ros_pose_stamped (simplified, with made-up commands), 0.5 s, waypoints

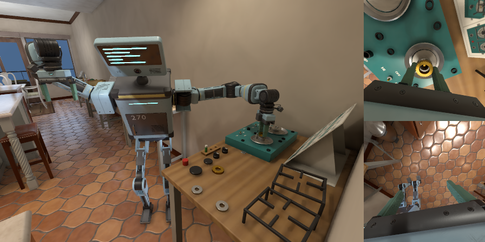R 374 -324 1196, 0 0 -100, 0 -100 0, 110. L 335 669 952, 0 0 -100, 100 -7 0, 40. Base. Camera 1129 181 1343, -94 5 -35, 6 100 -2
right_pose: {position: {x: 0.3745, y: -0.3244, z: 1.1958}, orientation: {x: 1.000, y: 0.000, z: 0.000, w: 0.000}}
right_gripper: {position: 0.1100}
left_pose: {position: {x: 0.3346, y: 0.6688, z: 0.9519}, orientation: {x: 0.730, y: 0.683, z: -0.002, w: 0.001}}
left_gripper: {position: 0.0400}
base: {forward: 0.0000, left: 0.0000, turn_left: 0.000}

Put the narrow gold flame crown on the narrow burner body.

right_pose: {position: {x: 0.3744, y: -0.3245, z: 1.1958}, orientation: {x: 1.000, y: 0.000, z: 0.000, w: 0.000}}
left_pose: {position: {x: 0.3347, y: 0.6688, z: 0.9448}, orientation: {x: 0.730, y: 0.683, z: -0.002, w: 0.001}}
left_gripper: {position: 0.0003}
base: {forward: 0.0002, left: 0.0001, turn_left: 0.000}
